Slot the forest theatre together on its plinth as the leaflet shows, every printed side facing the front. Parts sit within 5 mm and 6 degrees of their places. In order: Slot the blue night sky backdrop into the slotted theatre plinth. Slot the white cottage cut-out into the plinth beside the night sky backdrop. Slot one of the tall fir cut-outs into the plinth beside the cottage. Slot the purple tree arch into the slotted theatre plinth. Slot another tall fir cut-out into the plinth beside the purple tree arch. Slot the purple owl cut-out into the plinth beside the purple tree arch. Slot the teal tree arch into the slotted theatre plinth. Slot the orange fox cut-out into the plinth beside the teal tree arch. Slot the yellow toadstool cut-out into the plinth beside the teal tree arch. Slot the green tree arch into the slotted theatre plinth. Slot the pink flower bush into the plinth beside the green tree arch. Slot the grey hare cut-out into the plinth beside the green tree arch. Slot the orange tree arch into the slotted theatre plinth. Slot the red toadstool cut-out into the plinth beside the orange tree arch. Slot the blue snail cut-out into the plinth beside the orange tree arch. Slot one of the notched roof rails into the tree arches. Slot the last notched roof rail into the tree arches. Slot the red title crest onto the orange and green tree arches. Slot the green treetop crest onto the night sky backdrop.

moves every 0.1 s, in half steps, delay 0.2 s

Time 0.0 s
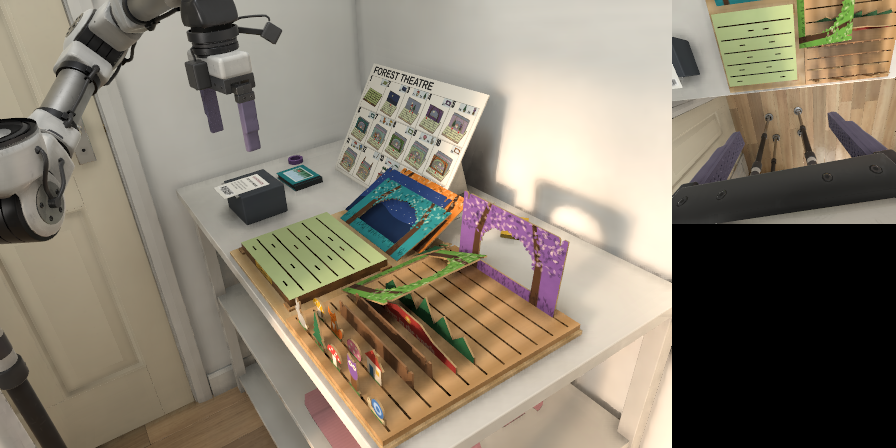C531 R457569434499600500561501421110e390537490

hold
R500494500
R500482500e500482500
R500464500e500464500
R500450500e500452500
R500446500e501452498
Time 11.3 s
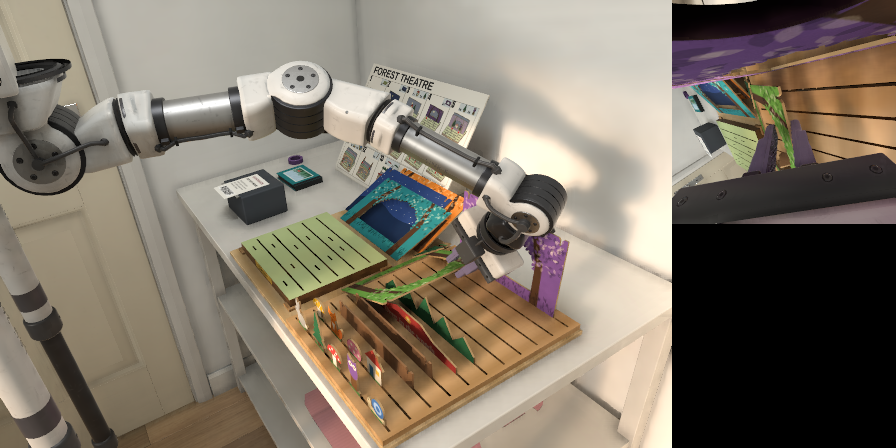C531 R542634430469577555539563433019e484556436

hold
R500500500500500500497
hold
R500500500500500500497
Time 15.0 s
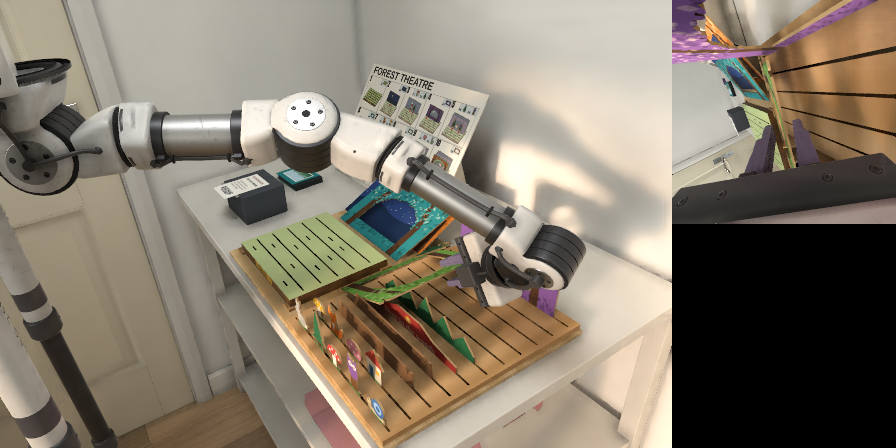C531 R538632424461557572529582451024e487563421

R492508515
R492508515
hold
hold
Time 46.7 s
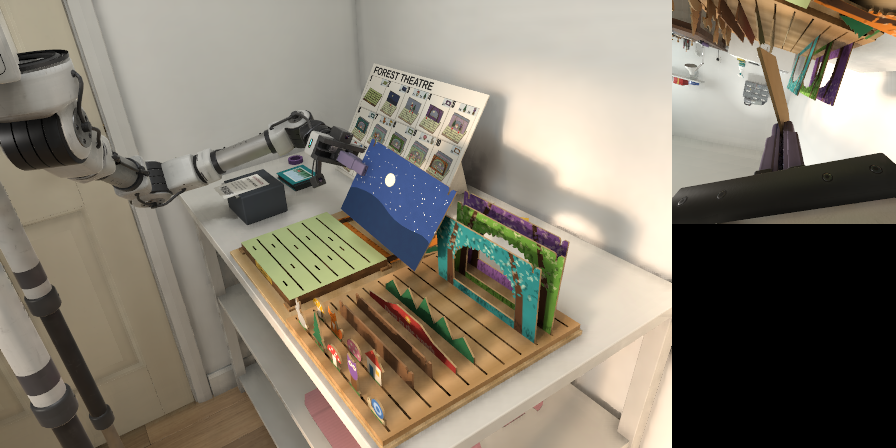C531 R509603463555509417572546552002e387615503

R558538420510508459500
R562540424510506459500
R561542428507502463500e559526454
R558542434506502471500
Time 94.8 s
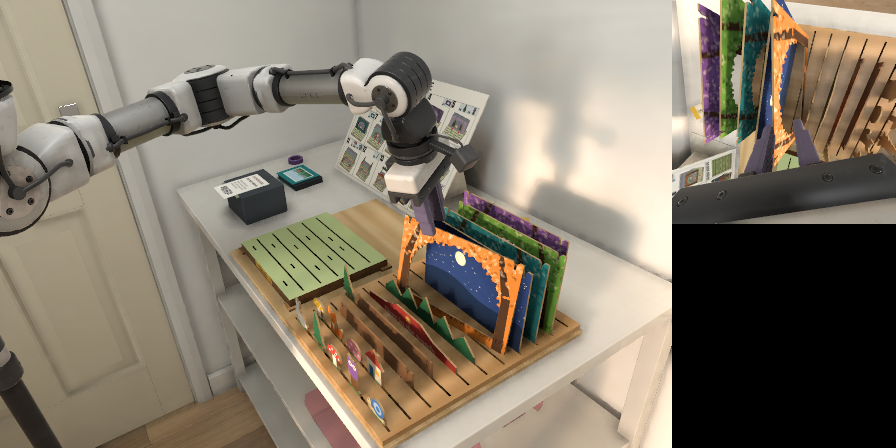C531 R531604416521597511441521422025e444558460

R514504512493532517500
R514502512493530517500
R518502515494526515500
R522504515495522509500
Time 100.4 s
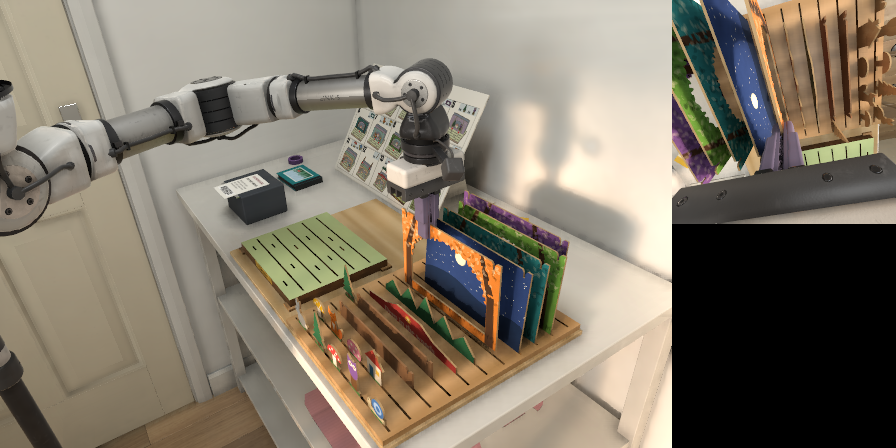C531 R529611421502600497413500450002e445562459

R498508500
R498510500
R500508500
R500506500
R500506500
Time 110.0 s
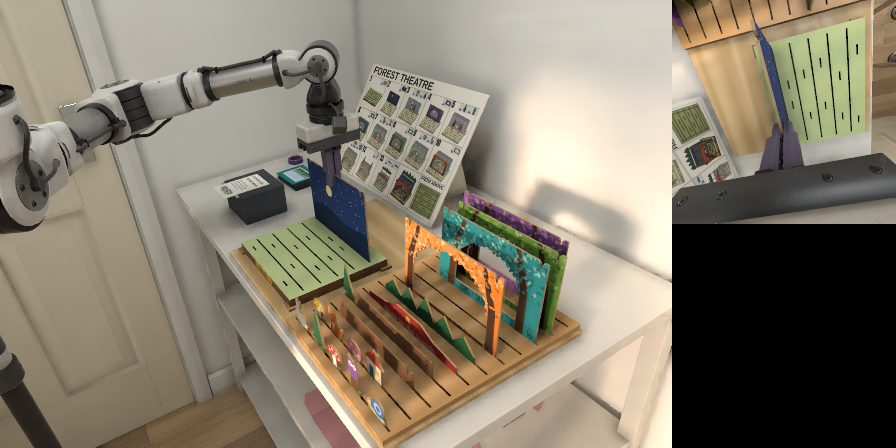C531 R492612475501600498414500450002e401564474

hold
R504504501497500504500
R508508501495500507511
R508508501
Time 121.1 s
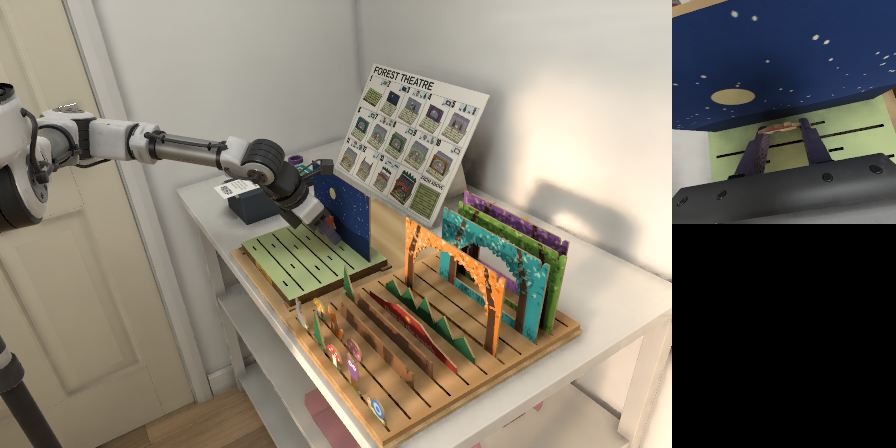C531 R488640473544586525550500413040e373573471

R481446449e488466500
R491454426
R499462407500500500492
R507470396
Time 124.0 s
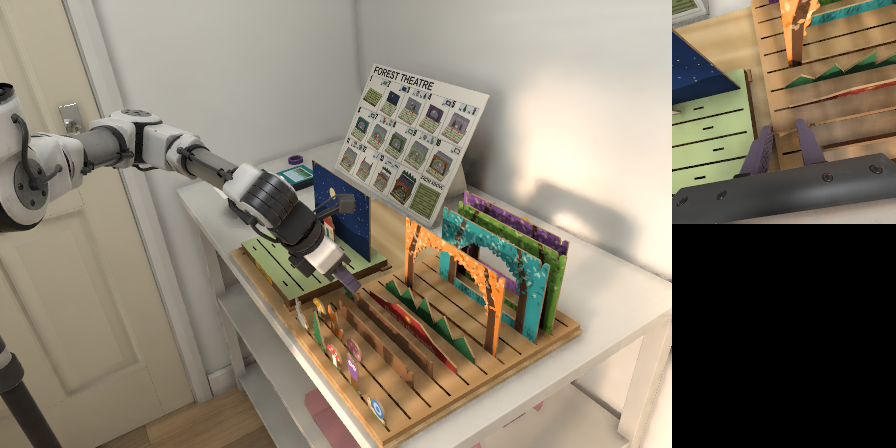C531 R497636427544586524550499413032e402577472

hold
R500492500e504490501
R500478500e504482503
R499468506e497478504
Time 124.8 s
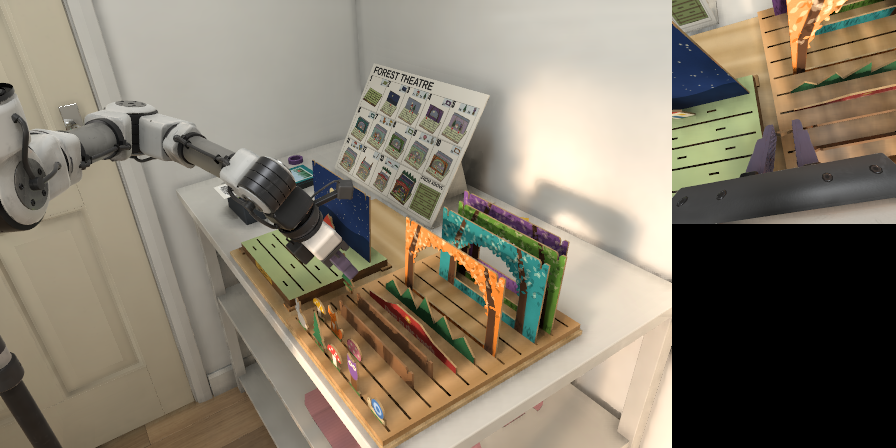C531 R496630429544586525550500413022e401573473

R484484599509500505500e445462504
R485494601509500505500e451468501
R492506600509500505500
R498514585507500505500
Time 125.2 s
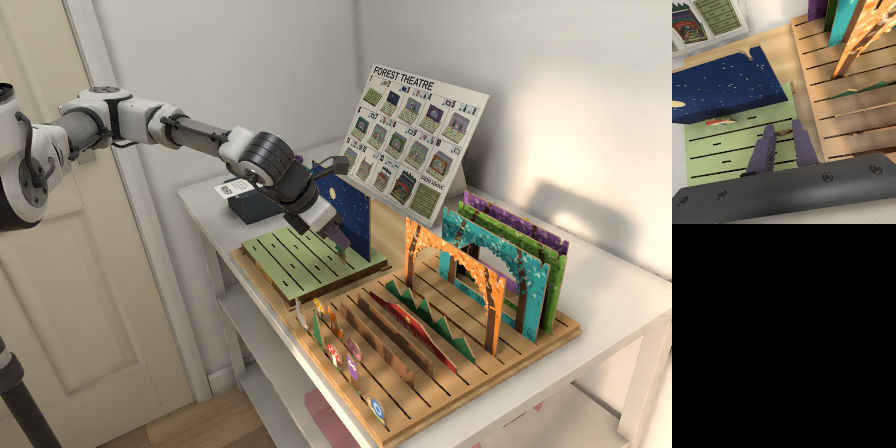C531 R494626447541586530550506413022e392566474

R504518559
R503516535
R502508514
hold
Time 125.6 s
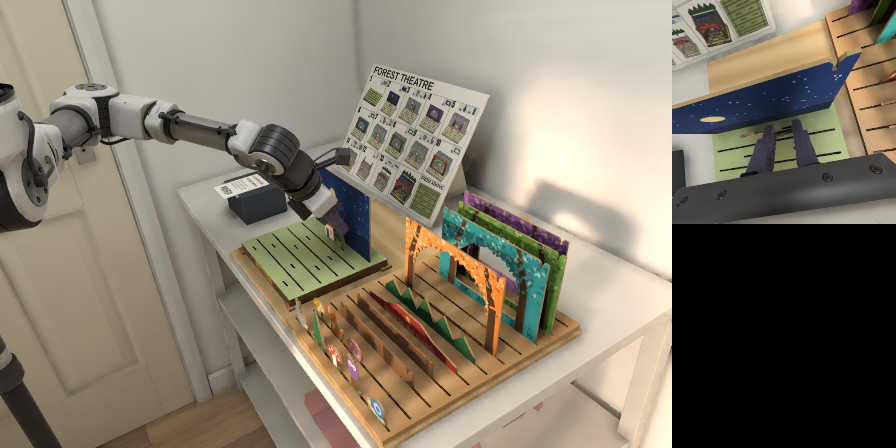C531 R494629463539586533549511414022e386564474

hold
hold
hold
R500500498
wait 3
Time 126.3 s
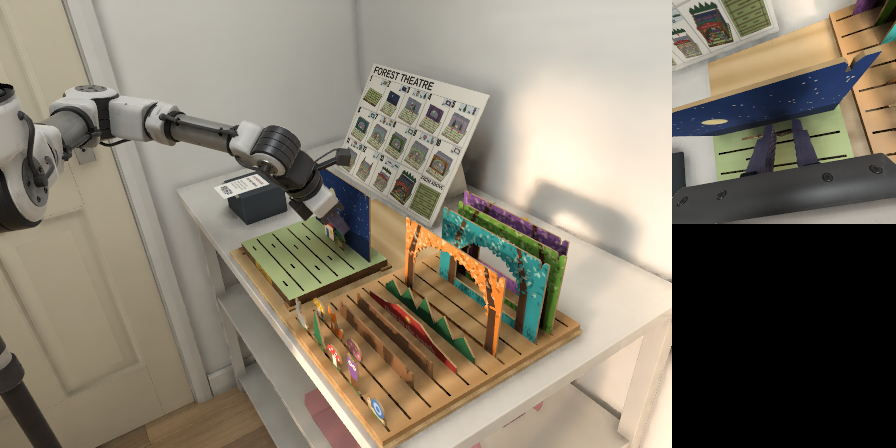C531 R494629464539586534549511414022e386565474

R500504500502500500500
R500508498
R500510498
R502508500
R502506498
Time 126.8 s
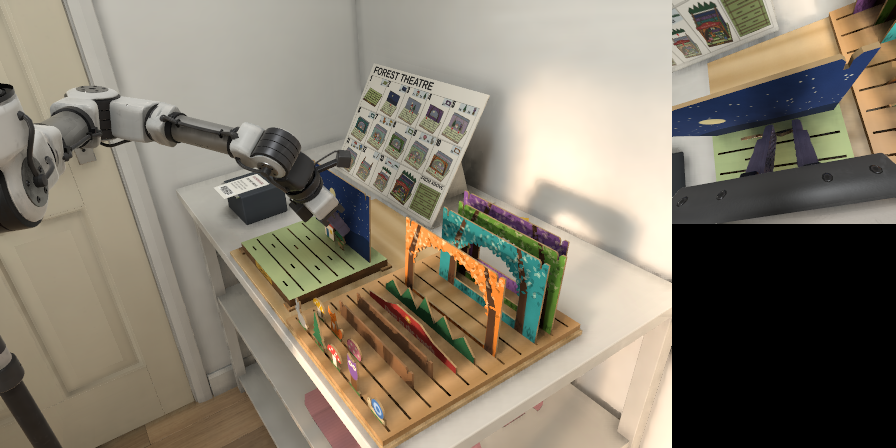C531 R494630463539586534549512414022e386565474

R503504494
R503502496493500495500
R500504502485500492500e468508497
R497504506483500489500
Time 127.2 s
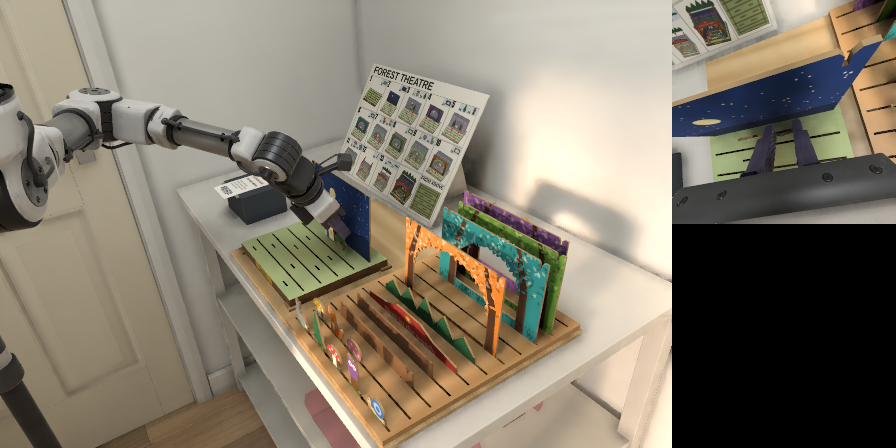C531 R494631463539585535549513414022e387566474

R497504504487500492500
R500504502
R500502500
hold
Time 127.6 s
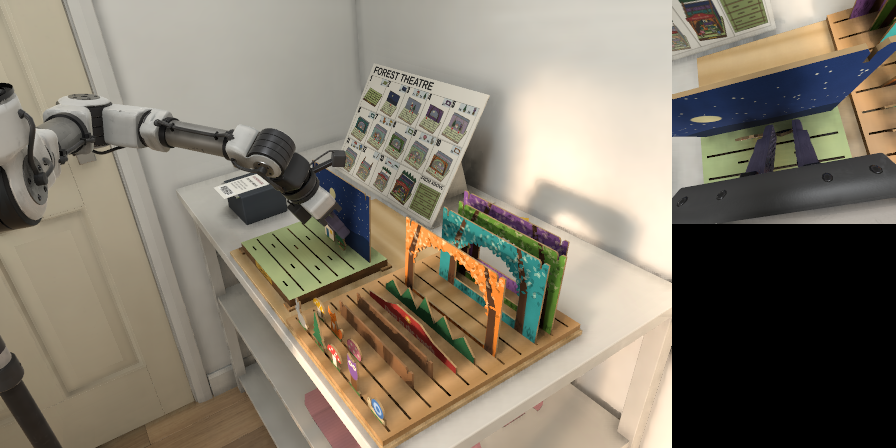C531 R494632464543586527550502413022e381568473

hold
R500506500
R500510500498500500510
R500508500498500500505
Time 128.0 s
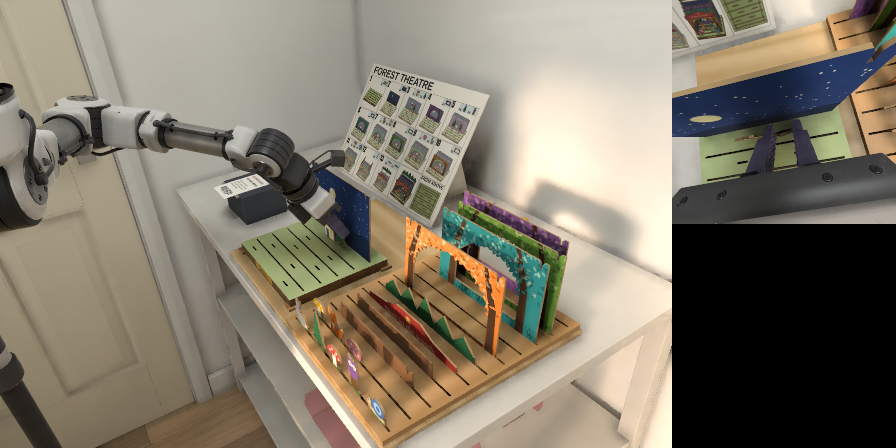C531 R494632464544586526550501413022e381568473

hold
hold
R498498500
R489478494
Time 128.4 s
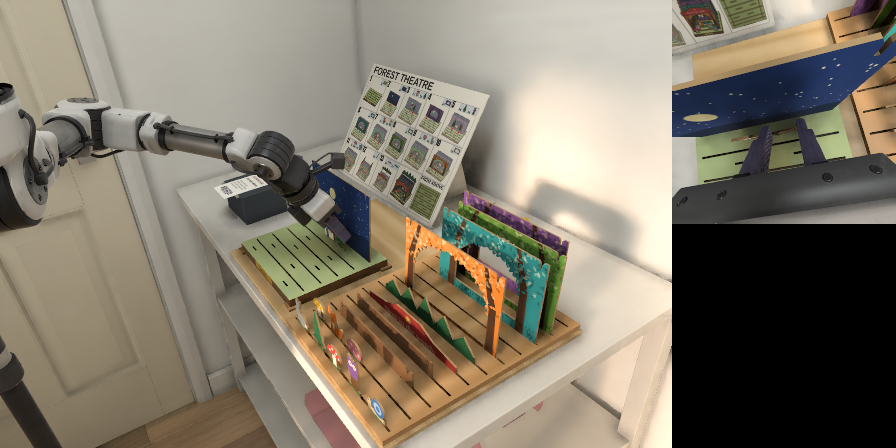C531 R494634464544586525550500413032e381569473

R482456487500502500500
R479438479503510505500e490450501
R484432473506518511500e499434504
R494432471506524515500e514428504
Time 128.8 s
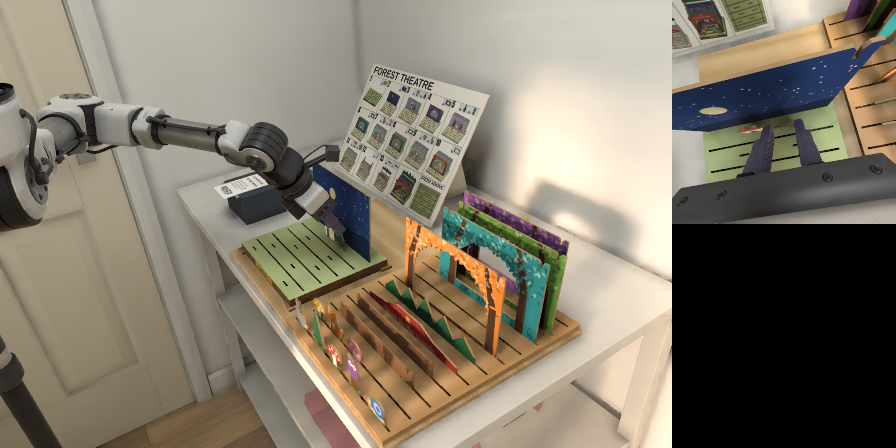C531 R491628462544586525549500413027e379567473

R504438470505530519497
R516442472507532519500
R524448471507532519500
R536456473506532517500
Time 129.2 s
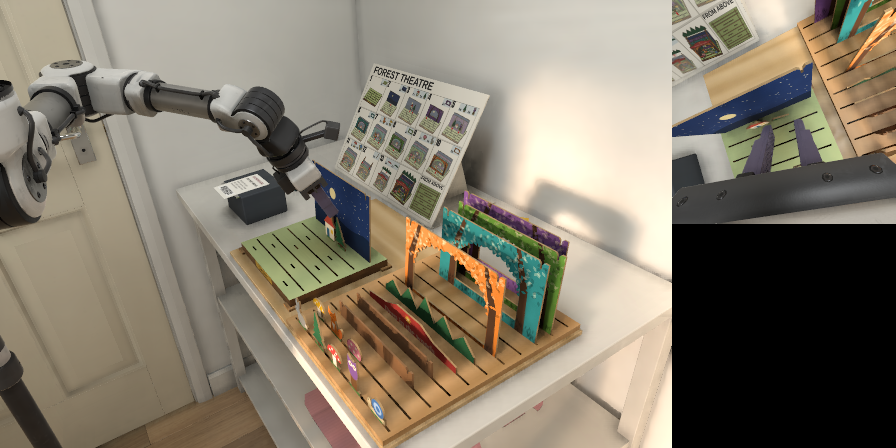C531 R490614456538590522531509405027e381553474

R546466476506534517500
R555476480504534517500
R561484483504534517500
R563492485504534517500e580484489
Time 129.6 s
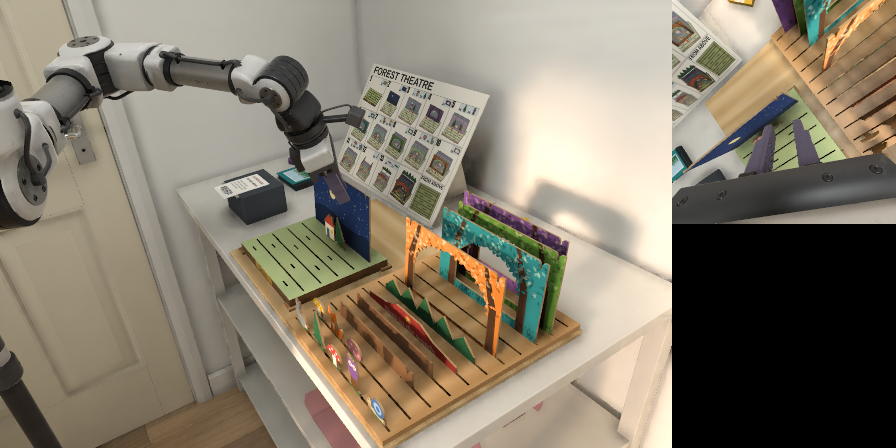C531 R498605451532593518506517402024e393545474

R565496487504534515500
R564500491502534514500
R564504491502534514500
R564508491502534514500
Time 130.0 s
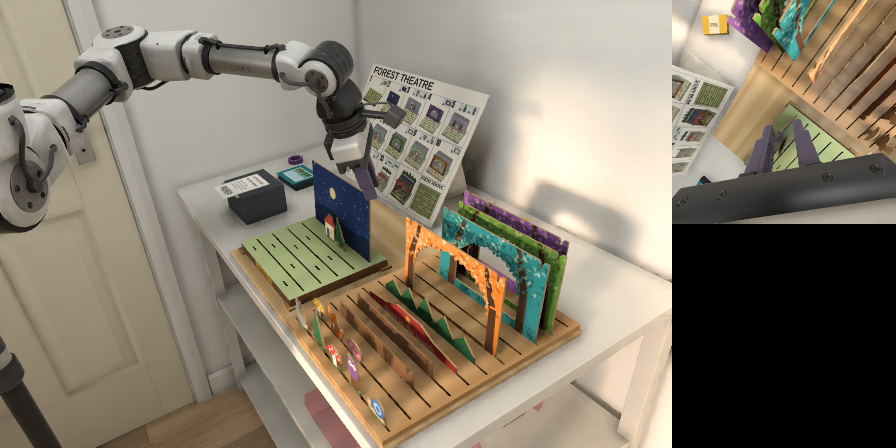C531 R511604448524596513480518404024e409542472

R564506491500534512500
R564504491500534512500e570504474
R564504493500536512500
R566504491500536512500
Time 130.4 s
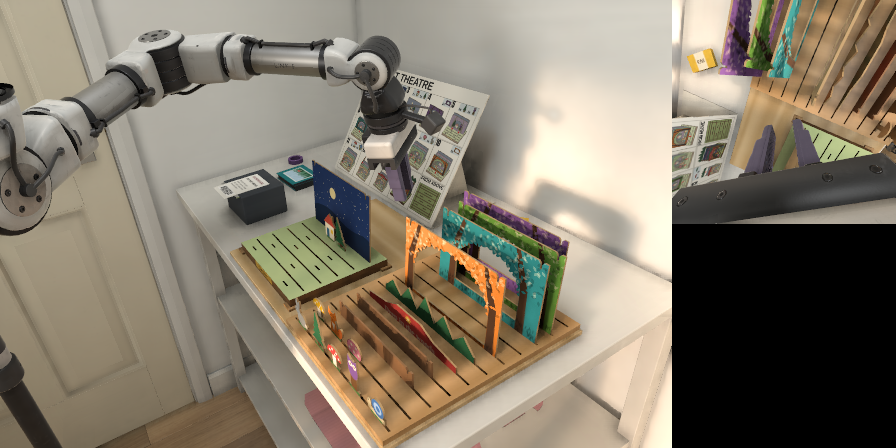C531 R525605446517598509455515412024e425544468

R564504489498536512500
R565502487496536512500
R564502489496536512500
R565500487497536510500
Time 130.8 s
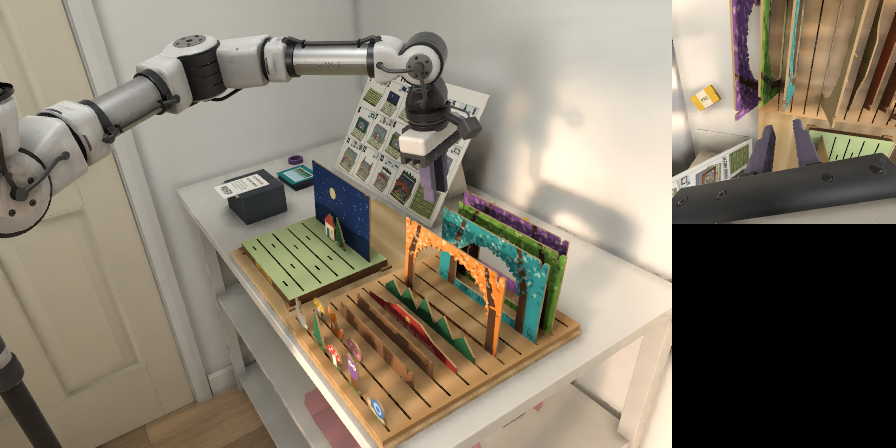C531 R538606444509599504432509427024e441546460

R563500487497534510500
R563498487497524506500
R558500488499514504500
R535500493
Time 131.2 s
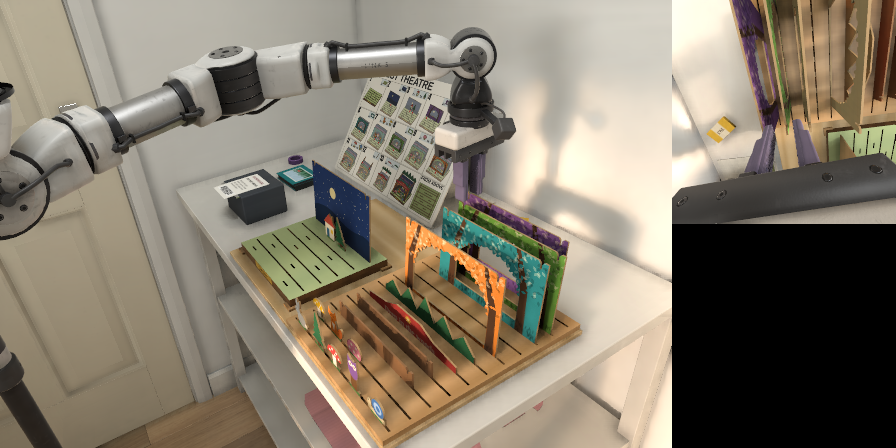C531 R551606441501600500416501446024e458549448

R512500498502502500500
hold
R500498502500500498500
hold
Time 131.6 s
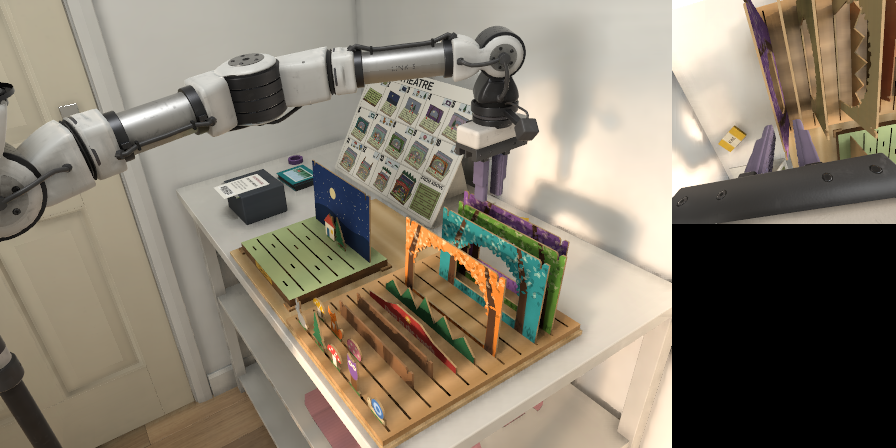C531 R558606440500600500414500449024e467551438

R502500500
hold
hold
R513502478
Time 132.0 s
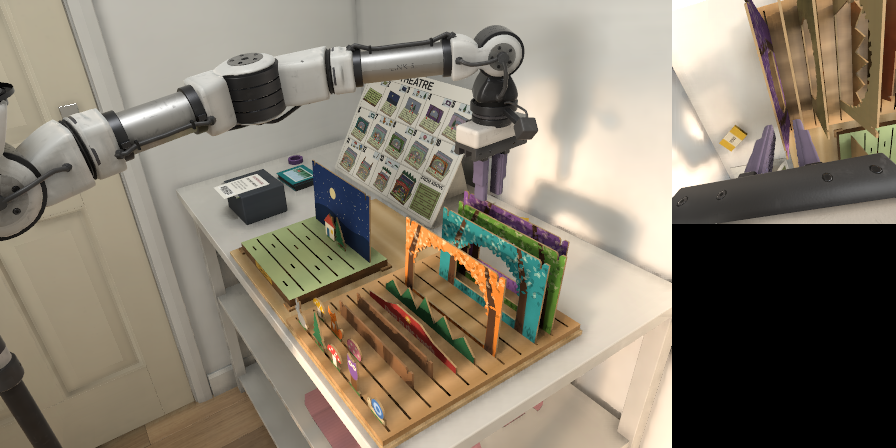C531 R558606440501600500414500449024e466551438

R524506457e525498465
R528514449
R522520463
R513528478
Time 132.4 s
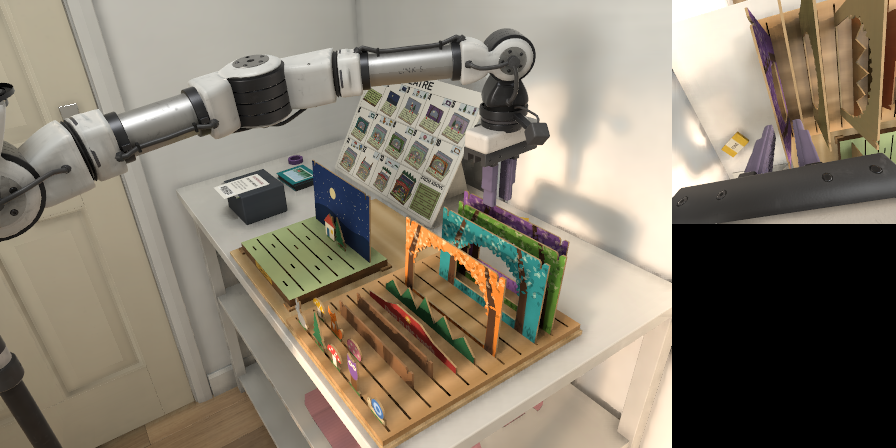C531 R561607434501600500414501449024e469551434

R505532491
R502534498
R500530500
R500518500
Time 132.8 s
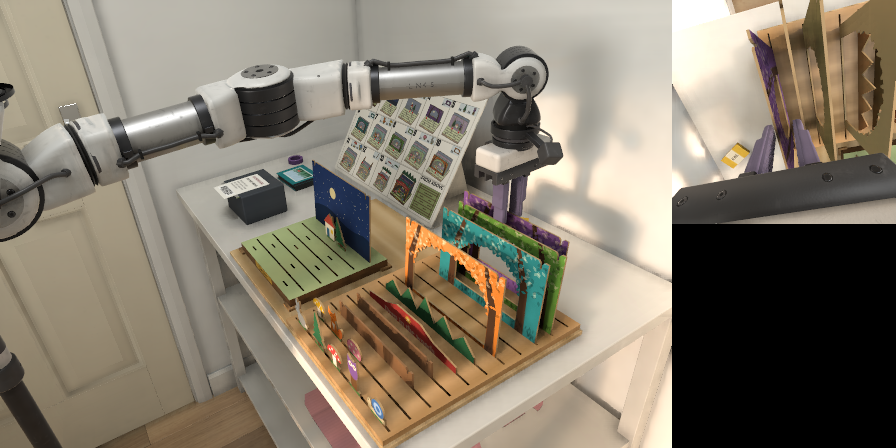C531 R563612430501600500414500449024e472553430

R500506500
hold
R500500500500500500476
hold
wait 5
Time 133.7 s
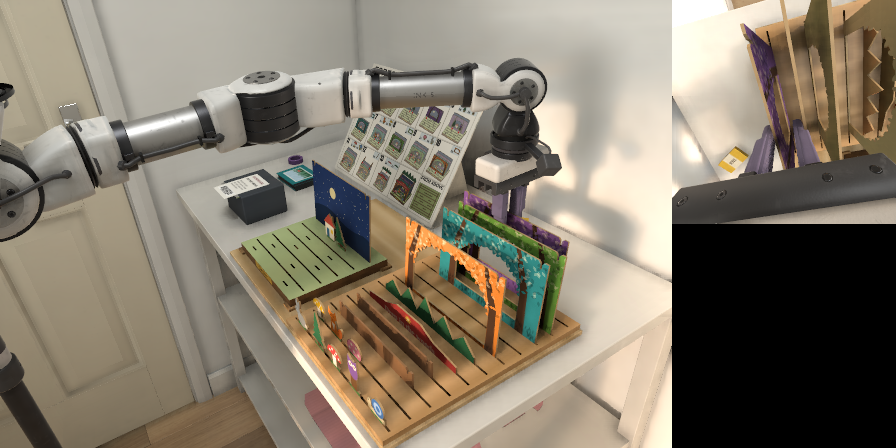C531 R563616430501600500414501449024e472556430

hold
R500498500
R500484500
R500466502
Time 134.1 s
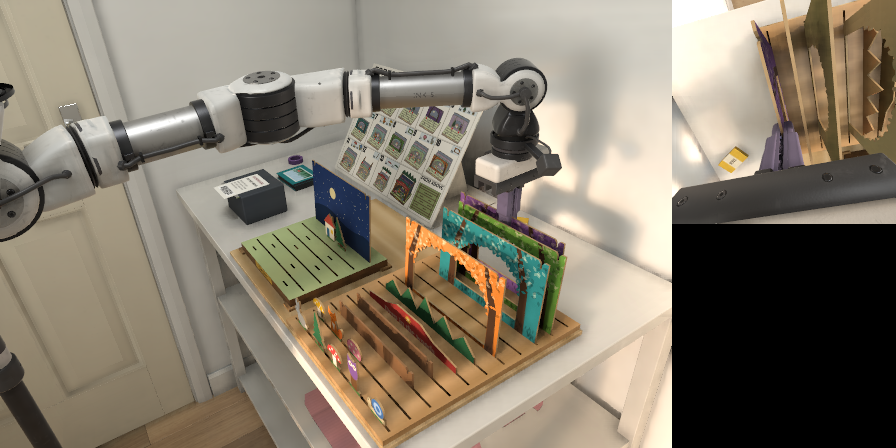C531 R563616430501600500414501449002e472556430

R494448511
R489434523
R482420538e486454514
R479408545
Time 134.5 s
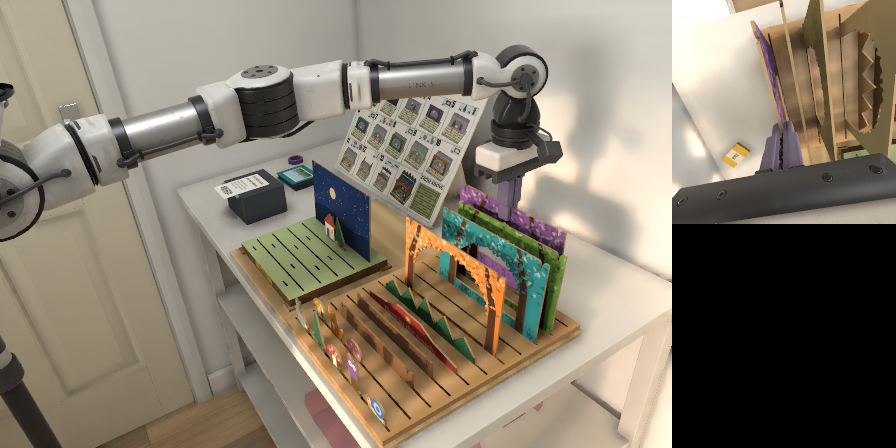C531 R563610431501600500414501449002e472553430

R472402551498500500500
R467406546
R456416542
R443426534e446456551
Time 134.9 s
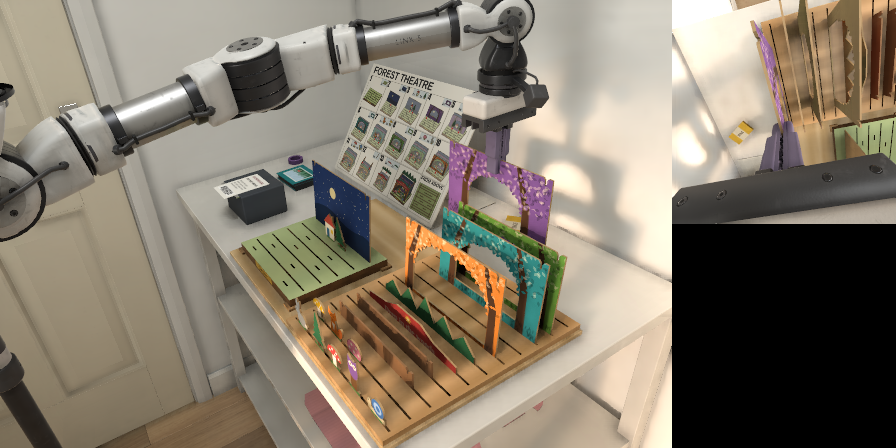C531 R559591439501600500414501449002e468543434

R424436525e421458569
R407448517e408464578
R396462507498500500500e398474578
R391474500e395480570
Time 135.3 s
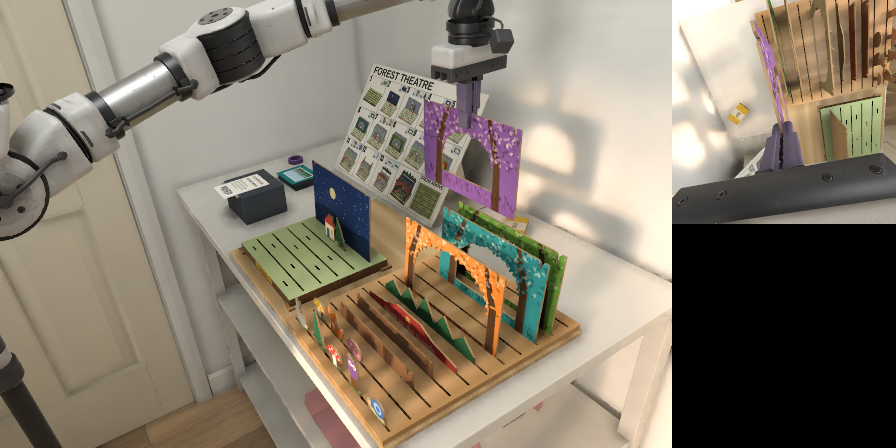C531 R547575447501600500414501449002e457534444

R387486496e394488561
R386494494e396492552
R389506498496500501500e394498545
R392518505e397508540
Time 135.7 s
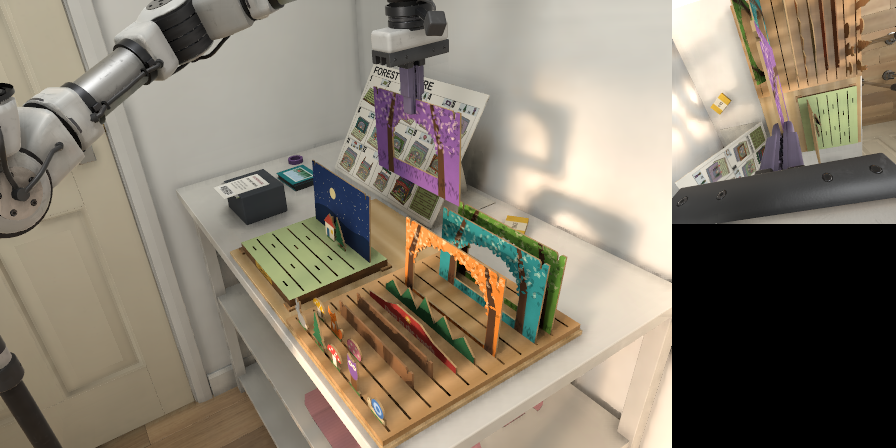C531 R525569448502600499414501449002e435530460

R403534514e404520535
R414548522e411526528
R430562534e422534523
R443574544e435540519
